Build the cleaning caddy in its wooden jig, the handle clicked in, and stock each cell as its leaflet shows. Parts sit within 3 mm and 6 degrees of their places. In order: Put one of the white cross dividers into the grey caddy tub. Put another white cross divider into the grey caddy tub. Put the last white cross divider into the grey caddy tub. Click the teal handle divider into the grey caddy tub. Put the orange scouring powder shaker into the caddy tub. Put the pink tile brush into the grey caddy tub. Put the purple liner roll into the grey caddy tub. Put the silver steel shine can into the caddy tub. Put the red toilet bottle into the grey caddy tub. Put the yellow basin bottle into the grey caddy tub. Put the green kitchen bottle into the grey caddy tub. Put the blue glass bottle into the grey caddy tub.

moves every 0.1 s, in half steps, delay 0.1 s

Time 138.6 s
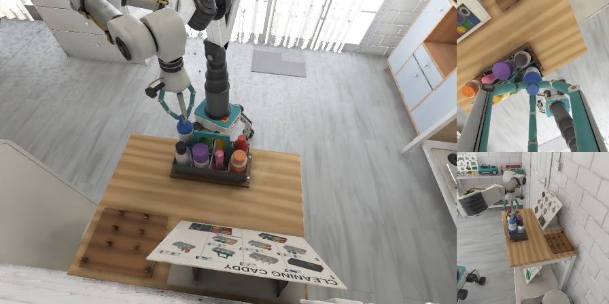C558 R468644372499600502463498593023t500482698i515509698m485508698e403569432

R499576502
R499566502
R499546502
R499528502
hold
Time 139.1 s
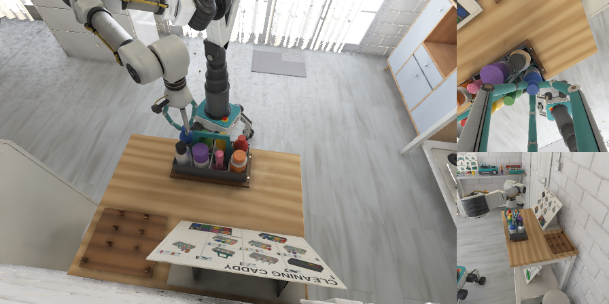C558 R468657371499600502463498593023t500482698i515509698m485508698e402572430

hold
Ri480484491
hold
hold
R500498504
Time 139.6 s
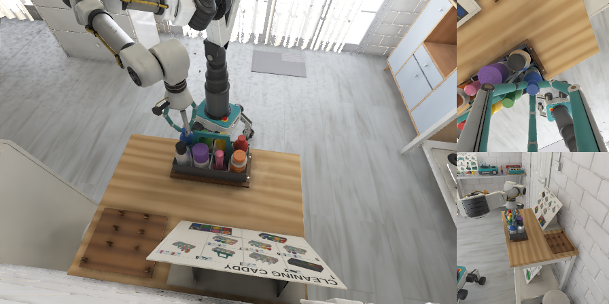C558 R468658371499600502463498593023t500482698i516508698m485508698e402572430

R501500503
R501502503e499512493
R501502503t500513496i484489493m516490493
R501502503t500504499i495496498m506496498
Rt500499500i501500500m499500500
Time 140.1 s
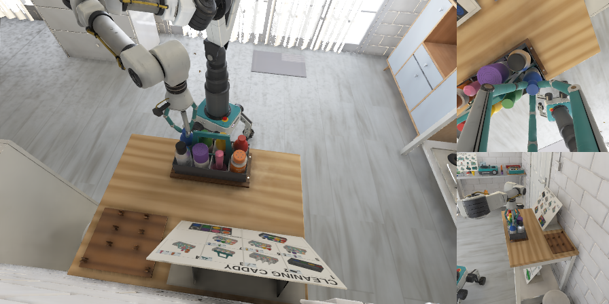C558 R468659371499600502463498593024t500481698i516508698m485508698e402573430

R500500504t500499500i501500500m499501500
Rt500499500i501501500m499501500
R499500502t500498500i502501500m498501500
hold
Rt500499500
Rt500499500i502501500m498501500
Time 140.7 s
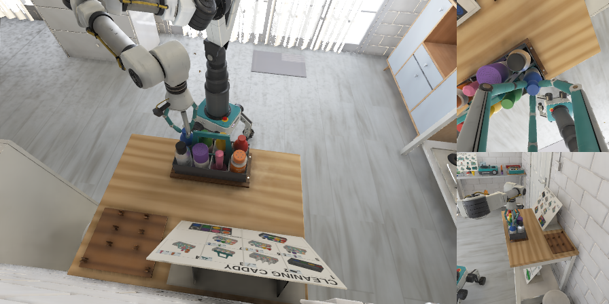C558 R468659371499600502463498593031t500478698i520510699m481510699e402573430

Rt500498501i502502501m497502501
hold
hold
R501498503t500499500
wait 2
R501478503
R501456503
R500424504
R500398509t500497500i503502500m497502500
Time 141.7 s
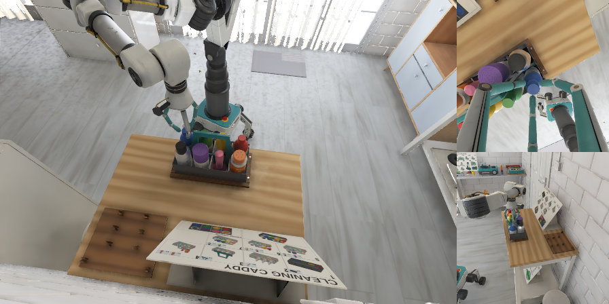C558 R468656371499600502463498593036t500475699i521512700m479512699e402572430

R502382519t500491500i508505500m492505500
R505378533t500487500i512507500m488507500e500476520
R509388552t500485500i514508500m486508500
R510404569t500484500i514508500m486509500
R509432572t500488500i511506500m489507500
